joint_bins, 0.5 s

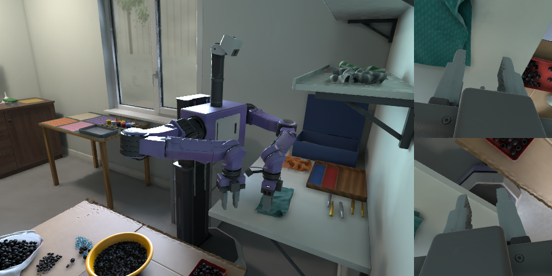R joints 145 80 35 131 -52 -102 111, 380 -307 111, 0 0 -100, -54 -84 -1, 33. L joints 86 -8 88 70 -59 -106 127, 452 -143 64, 0 -1 -100, 28 -96 1, 41. Torso joints 692. Base. Camera 843 -967 651, -62 71 -33, 75 67 2

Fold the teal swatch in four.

129 128 128 128 130 126 128 89 151 178 131 203 152 121 156 172 126 128 128 128
